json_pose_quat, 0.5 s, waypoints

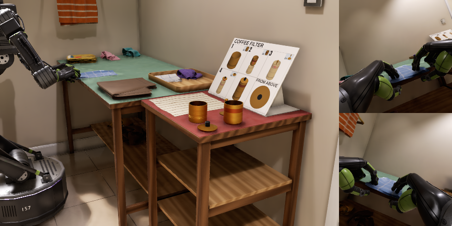R 381 15 781, 63 46 -63, 71 -1 70, 25, tips 15 27 125, 24 67 126, 7 67 126, -10 40 67, -21 39 60. L 381 100 778, 64 -45 -63, -70 0 -71, 23, tips 15 -30 123, 23 -67 125, 6 -70 125, -10 -41 61, -22 -40 55. Base. Camera -53 -2078 1243, 43 85 -31, 89 -46 -1
{"right": {"position": [0.381, 0.015, 0.781], "rotation": [0.107, 0.573, 0.697, 0.418], "gripper": 0.025, "thumb": [0.015, 0.027, 0.125], "index": [0.024, 0.067, 0.126], "middle": [0.007, 0.067, 0.126], "ring": [-0.010, 0.040, 0.067], "little": [-0.021, 0.039, 0.060]}, "left": {"position": [0.381, 0.100, 0.778], "rotation": [0.116, -0.572, 0.697, -0.417], "gripper": 0.023, "thumb": [0.015, -0.030, 0.123], "index": [0.023, -0.067, 0.125], "middle": [0.006, -0.070, 0.125], "ring": [-0.010, -0.041, 0.061], "little": [-0.022, -0.040, 0.055]}, "base": [0.000, 0.000, 0.000]}

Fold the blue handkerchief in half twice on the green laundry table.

{"right": {"position": [0.385, 0.015, 0.785], "rotation": [0.106, 0.573, 0.697, 0.418], "gripper": 0.014, "thumb": [0.015, 0.033, 0.125], "index": [0.023, 0.061, 0.126], "middle": [0.007, 0.061, 0.126], "little": [-0.021, 0.039, 0.059]}, "left": {"position": [0.386, 0.100, 0.784], "rotation": [0.113, -0.574, 0.697, -0.415], "gripper": 0.015, "thumb": [0.014, -0.032, 0.125], "index": [0.023, -0.063, 0.126], "middle": [0.006, -0.063, 0.125], "ring": [-0.010, -0.040, 0.066], "little": [-0.022, -0.039, 0.060]}}
